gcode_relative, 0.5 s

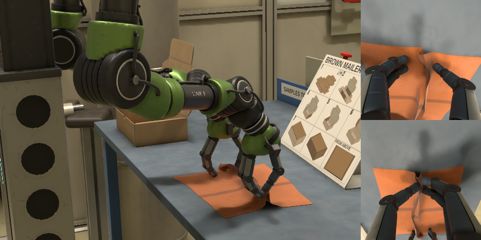R 366 -116 42, 0 0 -100, -100 2 0, 0, tips 0 -9 143, 12 8 144, -12 8 144. L 389 121 17, -1 0 -100, 100 -5 -1, 50, tips 0 34 145, 12 -33 146, -12 -33 146. Base. Camera -264 -1239 536, 35 90 -25, 93 -37 -4

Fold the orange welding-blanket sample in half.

T1 G91 G1 X0.3 Y0.1 Z-0.1
T2 G91 G1 X0.1 Y-0.2 Z-1.8 A0.0 B0.0 C0.0 S25.0
T2 M100 (thumb) 0.0 -2.2 1.6
T2 M100 (index) 0.0 5.8 0.4
T2 M100 (middle) 0.0 5.0 0.5
